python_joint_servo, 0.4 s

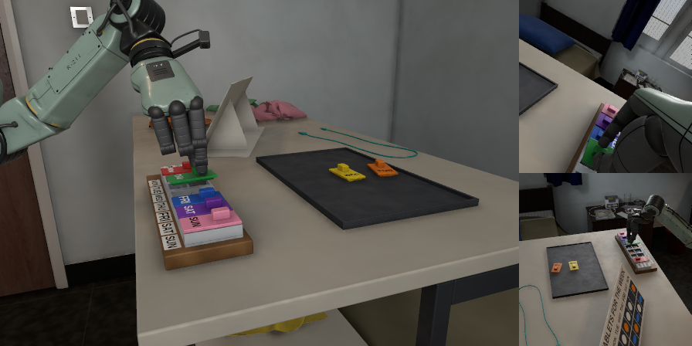R joints 11 1 130 -34 -106 59, 472 -181 83, 17 2 -99, 11 -99 0, 1, tips 19 40 148, 22 68 150, 8 54 76, -14 51 68. Torso joints 623. Base. Camera 448 -745 230, 20 94 -29, 98 -22 -3
arm.servo_j([0.200, 0.013, 2.270, -0.586, -1.847, 1.023])
arm.gripper.move(0.001)
arm.move_thumb(0.019, 0.040, 0.148)
arm.move_index(0.022, 0.068, 0.150)
arm.move_middle(0.008, 0.054, 0.076)
arm.move_ring(-0.014, 0.051, 0.068)
torso.move(0.623)
base.move(0.000, 0.000, 0.000)

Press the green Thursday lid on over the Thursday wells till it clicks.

arm.servo_j([0.176, 0.012, 2.206, -0.621, -1.848, 1.128])
arm.gripper.move(0.000)
arm.move_thumb(0.021, 0.054, 0.144)
arm.move_index(0.024, 0.054, 0.145)
